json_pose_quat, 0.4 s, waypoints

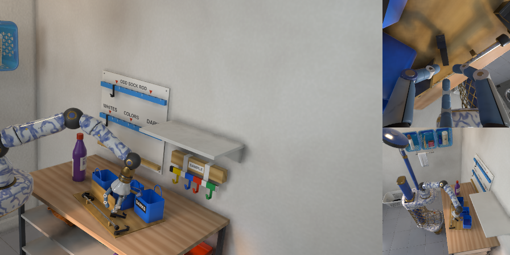R 411 -360 860, -19 24 -95, -98 -4 19, 30, tips 0 -23 146, 20 12 147, -20 12 147. Base. Camera -629 -1523 1759, 77 57 -30, 62 -78 11
{"arm": {"position": [0.411, -0.360, 0.860], "rotation": [0.019, -0.703, 0.694, 0.153], "gripper": 0.030, "thumb": [0.000, -0.023, 0.146], "index": [0.020, 0.012, 0.147], "middle": [-0.020, 0.012, 0.147]}, "base": [0.000, 0.000, 0.000]}

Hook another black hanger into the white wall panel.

{"arm": {"position": [0.405, -0.353, 0.828], "rotation": [0.015, -0.706, 0.692, 0.151]}}
